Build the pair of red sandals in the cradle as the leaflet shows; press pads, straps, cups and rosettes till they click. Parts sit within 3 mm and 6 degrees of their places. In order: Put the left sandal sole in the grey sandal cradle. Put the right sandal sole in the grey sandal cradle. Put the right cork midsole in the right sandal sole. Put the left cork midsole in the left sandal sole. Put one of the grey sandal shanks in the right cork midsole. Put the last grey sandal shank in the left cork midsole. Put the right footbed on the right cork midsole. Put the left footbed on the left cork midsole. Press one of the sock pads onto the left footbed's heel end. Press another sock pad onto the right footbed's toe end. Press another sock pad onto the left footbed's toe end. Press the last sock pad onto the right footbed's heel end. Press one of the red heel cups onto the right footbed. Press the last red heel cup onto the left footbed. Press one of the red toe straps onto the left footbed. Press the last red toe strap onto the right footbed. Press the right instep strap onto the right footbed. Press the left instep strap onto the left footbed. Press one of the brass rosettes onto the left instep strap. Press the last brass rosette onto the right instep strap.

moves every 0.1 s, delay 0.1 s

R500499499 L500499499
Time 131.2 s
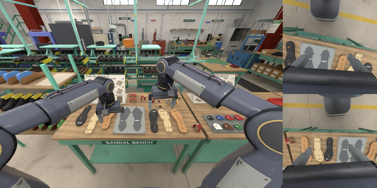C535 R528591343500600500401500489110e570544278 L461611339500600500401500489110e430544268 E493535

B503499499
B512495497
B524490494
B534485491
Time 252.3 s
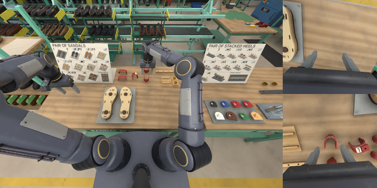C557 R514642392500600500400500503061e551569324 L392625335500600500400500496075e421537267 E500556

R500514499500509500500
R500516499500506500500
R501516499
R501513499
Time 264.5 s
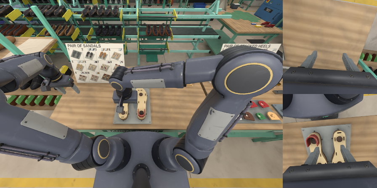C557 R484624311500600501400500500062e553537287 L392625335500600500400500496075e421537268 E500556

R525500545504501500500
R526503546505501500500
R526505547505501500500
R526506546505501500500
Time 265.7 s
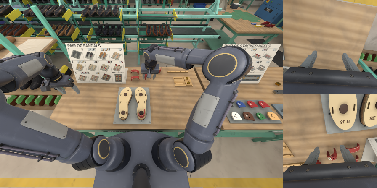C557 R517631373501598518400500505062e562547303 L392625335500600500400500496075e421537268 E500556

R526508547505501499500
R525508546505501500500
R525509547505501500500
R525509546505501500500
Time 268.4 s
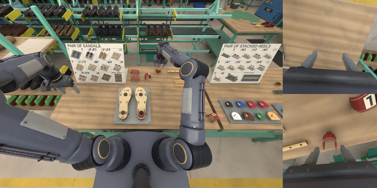C557 R542646419507595531402500522062e559574327 L392625335500600500400500496075e421537267 E500556

R501513498
R500509499
R501504499
hold
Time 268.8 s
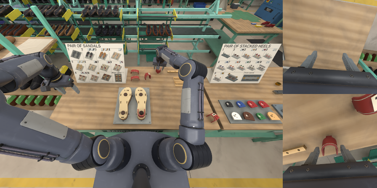C557 R543652419507595530403500522062e559576328 L392625335500600500400500496075e421537267 E500556

hold
R500499499500500500460
R500499499500500500460
R500499499500500500460
hold
R501499499500500500460
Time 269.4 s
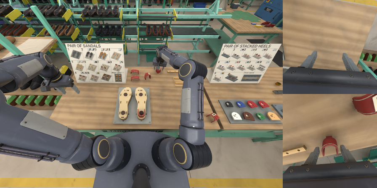C557 R543652419507595530403500522056e559576328 L392625335500600500400500496075e421537267 E500556

R501499499500500500460
R501499499500500500490
R500495499500500500490
R500490499500500500490
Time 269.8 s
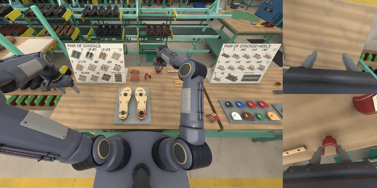C557 R543652419507595530403500522045e559577328 L392625335500600500400500496075e421537267 E500556

R500482499
R501478499
R501481499
R501487499
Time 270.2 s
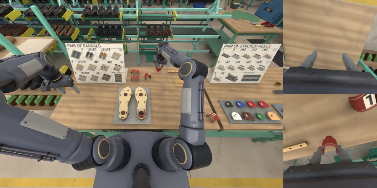C557 R543645419507595530403500522045e559574327 L392625335500600500400500496075e421537267 E500556

hold
R501497499
hold
hold
R498495495
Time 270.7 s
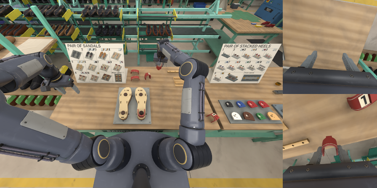C557 R543642419507595530403500522045e558574327 L392625335500600500400500496075e421537267 E500556

R495491489e504490494
R489485480e505482488
R483480472500499500500
R478480464500497500500
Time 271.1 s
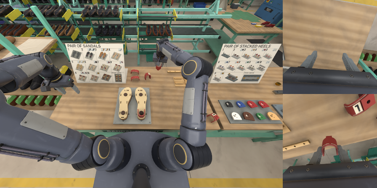C557 R540638415507595530403500522045e560569323 L392625335500600500400500496075e420537267 E500556

R475483458500496500500
R473486456500496501500
R472488455499496501500
R473491455499495500500
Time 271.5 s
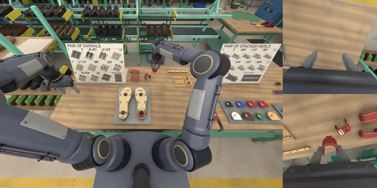C557 R529631398505595532401500517045e560555312 L392625335500600500400500496075e421537267 E500556

R473493455499495500500
R473494454499496500500
R473495455500496500500
R472497455500496500500
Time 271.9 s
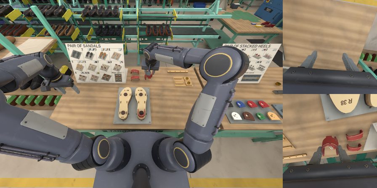C557 R516628378503595531401500510045e559546301 L392625335500600500400500496075e421537268 E500556

R472498455499496500500
R472498455499496500500
R473499455500496500500
R472500453500496501500e495494488
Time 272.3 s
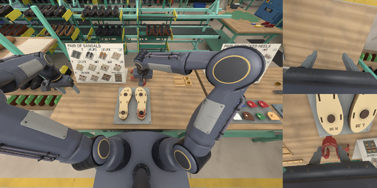C557 R504627359502595531400500504045e557540293 L392625335500600500400500496075e421537268 E500556

R472501454
R472502454499499500500
R472504454
R473506455
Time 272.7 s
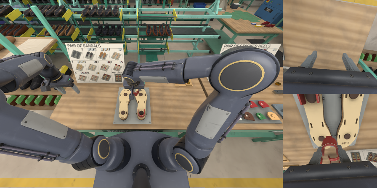C557 R491627339500595531400500500045e553538288 L392625335500600500400500496075e421537268 E500556

R474509456
R476512459
R478515461
R483516470
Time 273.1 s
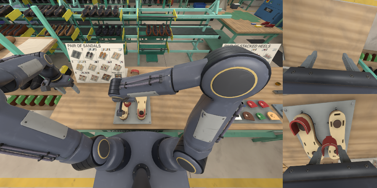C557 R479631320500595531400500500045e544537284 L392625335500600500400500496075e421537268 E500556

R488514479
R494510488
R497506493
R499504496 L501499499
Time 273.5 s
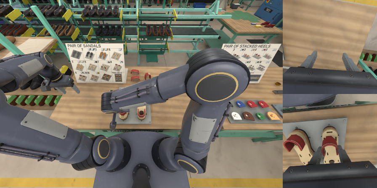C557 R473638311500595531400500500045e537537284 L392625335500600500400500496075e421537268 E500556

R500502497
hold
hold
hold
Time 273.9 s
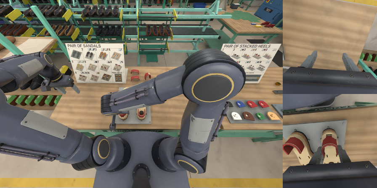C557 R472639310500595531400500500045e535538284 L392625335500600500400500496075e421537268 E500556

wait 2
R500502500
R501505500501500500500
R501507499
R501507499
R501508499
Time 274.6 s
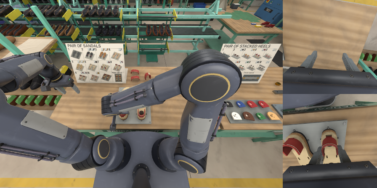C557 R472641310500595531400500500045e534538284 L392625335500600500400500496075e421537268 E500556

R501508499
hold
hold
R501504499
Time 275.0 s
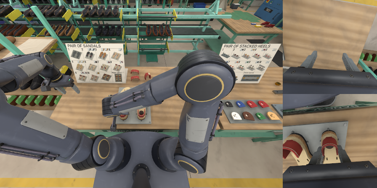C557 R472643310500595531400500500045e533539284 L392625335500600500400500496075e421537268 E500556

hold
hold
R501501499
R501499499
R501498499
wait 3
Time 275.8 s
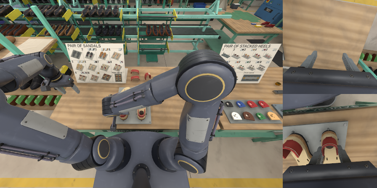C557 R472643310500595531400500500045e533539284 L392625335500600500400500496075e421537268 E500556

hold
R501499499500500500517
R501500499
hold
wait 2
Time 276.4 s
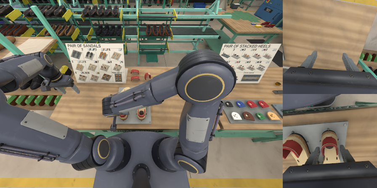C557 R472643310500595531400500500062e533539284 L392625335500600500400500496075e421537268 E500556

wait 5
R501500500
hold
R502500499
hold
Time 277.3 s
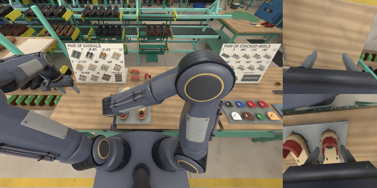C557 R472643310500595531400500500062e533539284 L392625335500600500400500496075e421537268 E500556

hold
R500493499 L507497498500500500512
R501487499 L515495497
R505480499 L528495495501500500500
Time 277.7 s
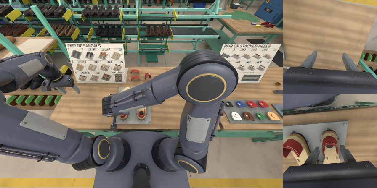C557 R472641310500595531400500500062e534538284 L394625335500600500400500496075e421537267 E500556

R510476498500499501500 L540496495
R520476498500496501500 L548498497502500500500
R532480498499493500500 L553500500503501500500
R543485498498487499500 L555501503504501500500
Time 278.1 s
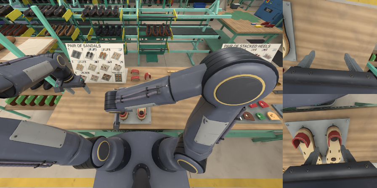C557 R478632310498595531400499496062e543535281 L412624334500600502400500496087e422536261 E500556

R549490497497482499500 L556502505504500500500
R551494497497480499500 L554504509504500500500
R552497497497478499500 L553506513504501500500
R552499496496477498500 L551506516504501500500
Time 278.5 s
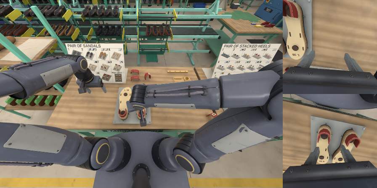C557 R499628309491596525405499469062e566533271 L435625337499600508400500497087e423535261 E500556

R552500496496477497500 L550507520504501500500
R553501496497476497500 L548508525505501500500
R553502496497476497500 L546509529505501499500
R553502496497477497500 L543509532504501499500
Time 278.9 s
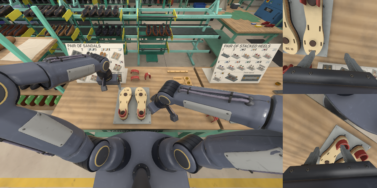C557 R522628307487598516421500438062e581536253 L457629347499599514400499498087e427536273 E500556

R552503497498477497500 L539509535504500500500
R552504497498477496500 L535509538505500500500
R553504497498477495500 L532510541505501500500
R552504497498477496500 L527510544504501500500
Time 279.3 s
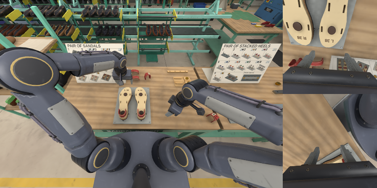C557 R545630306486599508447500415062e584538238 L474633363499598520400500499087e437539290 E500556

R553504497499476496500 L523509547505501500500
R554504497499476495500 L519509551505501499500
R553504498499477494500 L515509550505501499500
R553505498500477494500 L510509551504500500500
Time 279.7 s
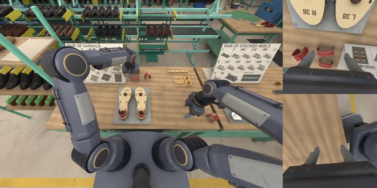C557 R568632304489599502480500402062e583539233 L485638385500597526400500500087e447548306 E500556

R553505498500477495500 L506508551504500500500
R554505498500477495500 L502507544
R553505499500478495500 L499505535502501500500
R553506499501480495500 L498504525
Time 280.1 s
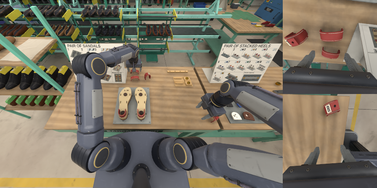C557 R592635303495600500515501401062e581538235 L488642405500596530400500501087e455561319 E500556

R550506499501484496500 L498503515
R543505498501489497500 L498502508
R535505499500493498500 L498502503501500500500
R523504499500497498500
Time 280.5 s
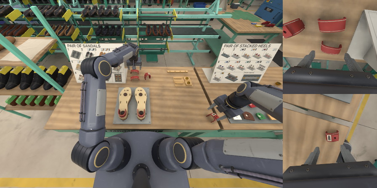C557 R612637303498600500535501406062e580536244 L488644411500595530400500501087e457568324 E500556

R514502499 L499499500
R507500499
R503500500 L499499499
R501500499
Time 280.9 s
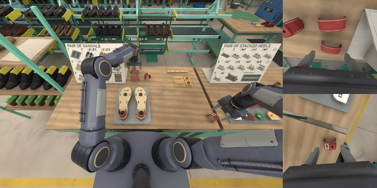C557 R618639303500600500536500407062e580536249 L488644412500595531400500501087e457568324 E500556

hold
hold
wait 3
R497499500 L497499499
hold
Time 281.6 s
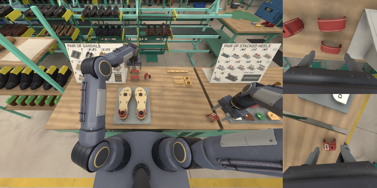C557 R618639303500600500536500407062e580536250 L488644412500595531400500501087e457568324 E500556

hold
L499500499
hold
hold
L499501500500503500500
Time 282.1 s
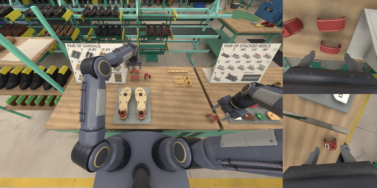C557 R618639303500600500536500407062e580536250 L487644412500595531400500501087e456568324 E500556

L498504501500506500500
L498509501500507500500
L499513500500507500500
L499516499500505500500
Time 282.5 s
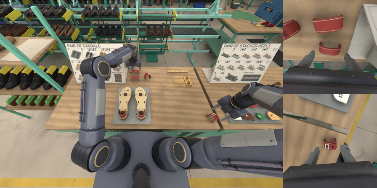C557 R618639303500600500536500407062e580536250 L487647412503595531400500510087e455569325 E500556

L499518498
L500516498
L500511499
L499505499
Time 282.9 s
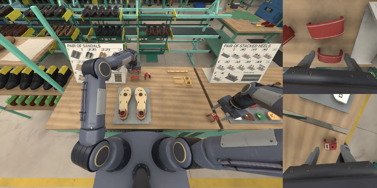C557 R618639303500600500536500407062e580536250 L487654412504595530401500513087e454572326 E500556

hold
hold
L499499499500500500460
L499499499500500500460
L499499499500500500460
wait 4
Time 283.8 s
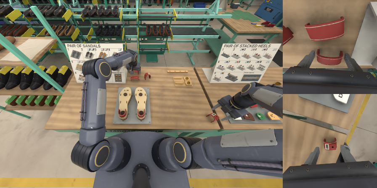C557 R618639303500600500536500407062e580536250 L487655412503595530401500512087e455572327 E500556

L500499499500500499460
L500499499500500499490
L499499499500500500490
L499498499501500500490
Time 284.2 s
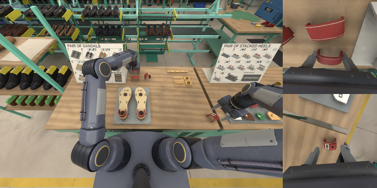C557 R618639303500600500536500407062e580536250 L487655412504595530401500512072e454572327 E500556

L499494499
L499488499
L499480499
L500478499
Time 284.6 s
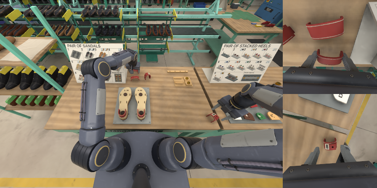C557 R618639303500600500536500407062e580536250 L487653412504595531401500512072e454571326 E500556

L500482499
L499489499
L499494499
hold
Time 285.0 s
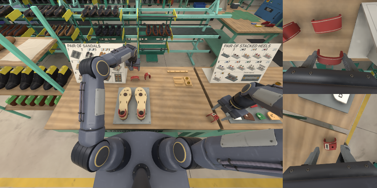C557 R618639303500600500536500407062e580536250 L487646412504595531401500513072e454569325 E500556

hold
hold
L498497495
L497494488
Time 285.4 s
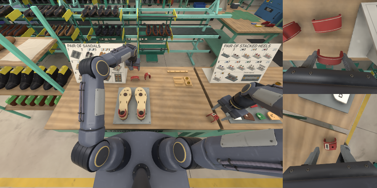C557 R618639303500600500536500407062e580536250 L487645412504595531401500513072e454568324 E500556

L496490478
L496488468499499500500
L494487459499498500500
L492489452500497500500
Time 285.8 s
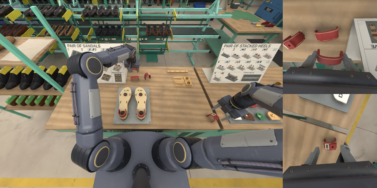C557 R618639303500600500536500407062e580536250 L486641401504595531401500512072e451560318 E500556

L491492450500497500500
L491494450499497500500e486475469
L490496450499497500500e486479469
R499499499 L490498450499497500500
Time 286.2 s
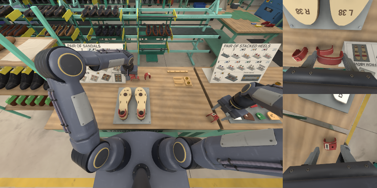C557 R618639303500600500536500407062e580536250 L482638380502595531400500507072e445547304 E500556

L489500449499497500500
L488500451500497501500
L488502455500497501500
L489504460499498500500
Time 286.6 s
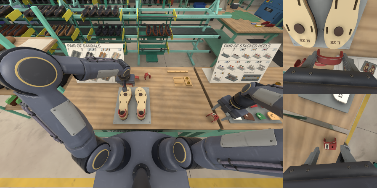C557 R618639303500600500536500407062e580536250 L477638359500595532400500502072e440539289 E500556

L489506470
L491506479500499500500
L494505487500499500500
L496504494
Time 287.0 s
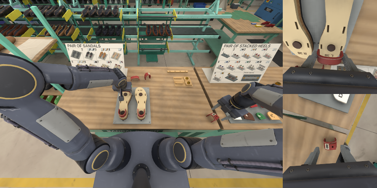C557 R618639303500600500536500407062e581536250 L473641347500595531400500501072e436536280 E500556

L497504498
L498503499
hold
hold
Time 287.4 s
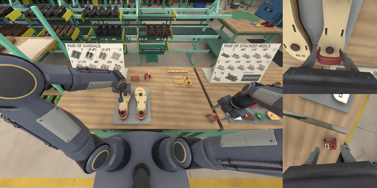C557 R618639303500600500536500407062e580536250 L472642346500595531400500500072e436536280 E500556

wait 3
L500502499
L500505499
L500507499
L500507499
L499507499
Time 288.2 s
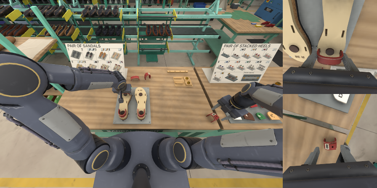C557 R618639303500600500536500407062e580536250 L472644346500595531400500500072e437536282 E500556

L499507499
L499505499
hold
hold
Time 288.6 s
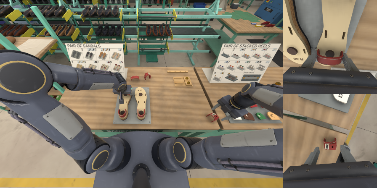C557 R618639303500600500536500407062e580536250 L472647346500595531400500500072e438536284 E500556

L499500499
L499498499
L499497499
hold
hold
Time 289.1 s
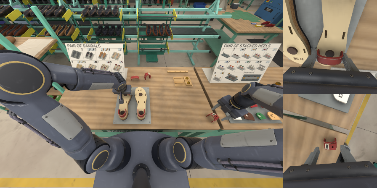C557 R618639303500600500536500407062e580536250 L472646346500595531400500500072e438536283 E500556

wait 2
L500499499500500500516
L500500499
hold
L499500498
hold
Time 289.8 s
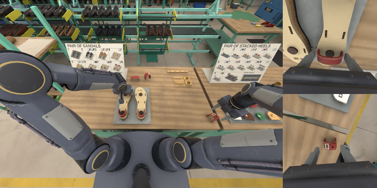C557 R618639303500600500536500407062e580536250 L472646346500595531400500500088e438536283 E500556

hold
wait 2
L499493499
L499487499
L500481500
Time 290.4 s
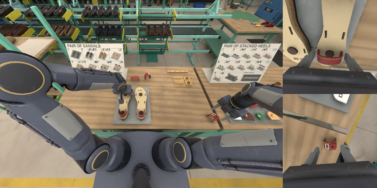C557 R618639303500600500536500407062e580536250 L472645346500595531400500500088e438536282 E500556

L501478502
L503481510499500500500
L506488521497499500500
L511496533493498500500
